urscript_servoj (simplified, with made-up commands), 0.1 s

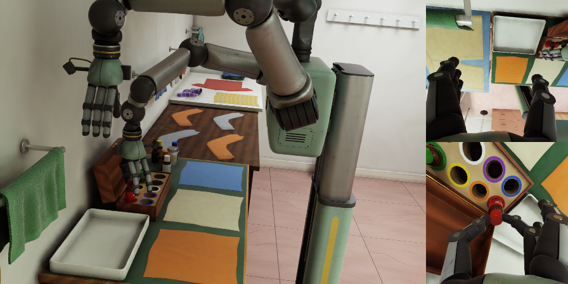R joints 103 -11 -117 69 -66 22 36, 548 102 121, 0 2 -100, -71 71 1, 17, tips 0 -20 144, 23 78 145, 0 15 146, -23 78 145. L joints -24 147 22 84 -80 51 -158, 522 425 423, 0 0 -100, 0 -100 0, 126, tips 0 76 145, 23 -74 147, 0 -74 147, -23 -74 147. Torso joints 738. Base. Camera 208 1389 733, 6 -94 -33, -99 -9 8
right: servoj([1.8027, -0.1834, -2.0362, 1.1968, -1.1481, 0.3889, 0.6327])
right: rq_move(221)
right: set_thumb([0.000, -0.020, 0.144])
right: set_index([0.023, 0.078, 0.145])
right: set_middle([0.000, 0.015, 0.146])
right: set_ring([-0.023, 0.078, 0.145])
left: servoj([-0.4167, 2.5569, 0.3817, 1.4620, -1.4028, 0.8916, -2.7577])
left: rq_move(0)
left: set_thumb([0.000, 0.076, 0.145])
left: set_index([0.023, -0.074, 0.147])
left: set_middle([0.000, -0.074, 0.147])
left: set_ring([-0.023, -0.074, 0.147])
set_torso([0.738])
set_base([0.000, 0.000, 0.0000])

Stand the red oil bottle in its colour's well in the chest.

right: servoj([1.7822, -0.1862, -2.0447, 1.1904, -1.1379, 0.3734, 0.6313])
right: rq_move(251)
right: set_thumb([0.000, -0.007, 0.140])
right: set_middle([0.000, -0.002, 0.139])
set_base([0.000, 0.000, -0.0006])
